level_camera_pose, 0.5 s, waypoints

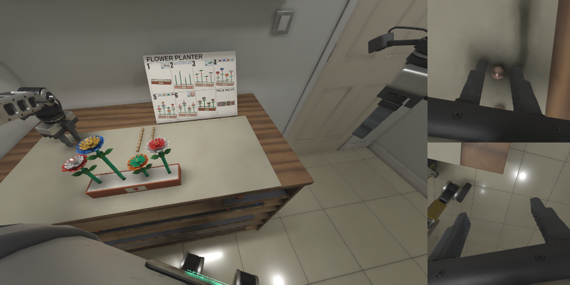R 345 204 243, 0 100 0, 82 0 57, 78. L -601 444 417, -17 98 2, 9 0 100, 32. Base. Camera 469, 0 74 68, 100 0 0
R586551311500600500582500557078 L350611354483598502509500600032 B500500500

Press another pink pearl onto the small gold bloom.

R586551310500600500582500557078 L350611354483599502510500600008
